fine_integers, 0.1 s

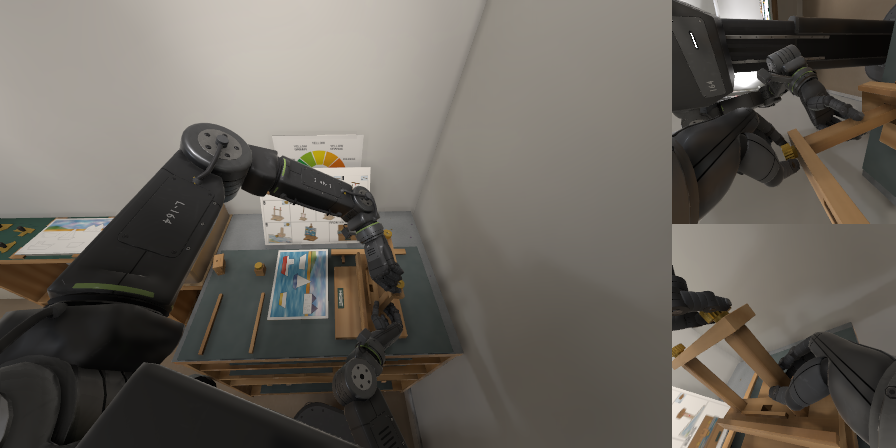R 405 -22 154, 91 33 -24, 28 -94 -20, 15, tips 12 24 104, 18 51 106, 3 52 105, -10 53 103, -23 48 92. L 417 -38 259, 0 -76 -65, 100 4 -5, 8, tips 15 -26 103, 12 -57 105, 5 -38 53, -8 -35 48, -18 -34 43. Base. Head 17 46. Camera 130 24 722, 66 20 -72, 29 -96 0
40522,-2211,15375,-22364,-1526,-16859,1483,1208,2443,10410,1839,5145,10569,255,5228,10533,-997,5256,10266,-2311,4821,9215,41706,-3753,25882,16662,17699,-8171,826,1474,-2642,10304,1222,-5697,10545,505,-3759,5322,-824,-3488,4772,-1812,-3400,4332,0,0,0,2903,8067

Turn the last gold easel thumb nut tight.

40539,-2197,15365,-22363,-1537,-16856,11,1361,4476,9700,1724,3801,10077,291,4724,10340,-981,5000,10189,-2317,4814,9216,41559,-3814,25856,17090,17429,-8526,0,1723,-6071,8462,2227,-1458,7841,505,-3758,5225,-829,-3495,4748,-1810,-3495,4236,-4,-3,1,2896,8066
